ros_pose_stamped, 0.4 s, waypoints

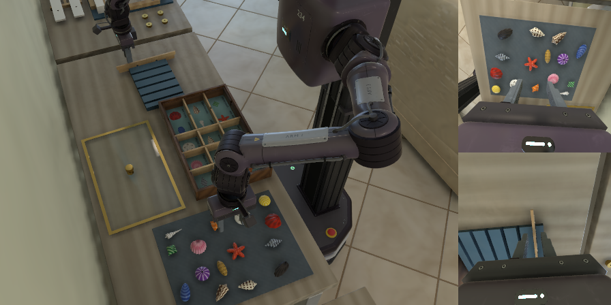R 542 -499 69, 0 0 -100, 4 -100 0, 26. L 463 359 164, 0 0 -100, 100 0 0, 50. Base. Camera 687 898 1198, -23 -57 -79, -93 37 0
right_pose: {position: {x: 0.5417, y: -0.4993, z: 0.0690}, orientation: {x: -1.000, y: -0.018, z: 0.002, w: 0.002}}
right_gripper: {position: 0.0260}
left_pose: {position: {x: 0.4635, y: 0.3591, z: 0.1638}, orientation: {x: -0.706, y: -0.708, z: -0.001, w: 0.001}}
left_gripper: {position: 0.0503}
base: {forward: 0.0000, left: 0.0000, turn_left: 0.000}

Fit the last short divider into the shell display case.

right_pose: {position: {x: 0.5418, y: -0.4972, z: 0.0352}, orientation: {x: -1.000, y: -0.018, z: -0.001, w: 0.000}}
left_pose: {position: {x: 0.4630, y: 0.3592, z: 0.1638}, orientation: {x: -0.706, y: -0.708, z: 0.000, w: 0.000}}
base: {forward: 0.0000, left: 0.0001, turn_left: 0.000}
